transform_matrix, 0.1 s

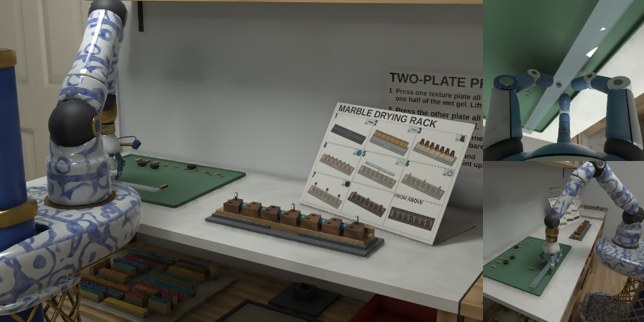R 422 282 23, 0 0 -100, -100 -4 0, 28, tips 0 -25 133, 17 12 131, -17 12 130. Base. Camera -942 -1125 597, 80 54 -26, 56 -83 -1
matrix: 0.039 -0.999 -0.003 0.422 -0.999 -0.039 0.002 0.282 -0.002 0.003 -1.000 0.023; gripper: 0.028; thumb: 0.000 -0.025 0.133; index: 0.017 0.012 0.131; middle: -0.017 0.012 0.130
base: 0.000 0.000 0.000

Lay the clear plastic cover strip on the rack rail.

matrix: 0.045 -0.999 -0.004 0.445 -0.999 -0.045 0.001 0.282 -0.001 0.004 -1.000 0.029; gripper: 0.013; thumb: 0.000 -0.019 0.130; index: 0.015 0.008 0.129; middle: -0.016 0.009 0.129
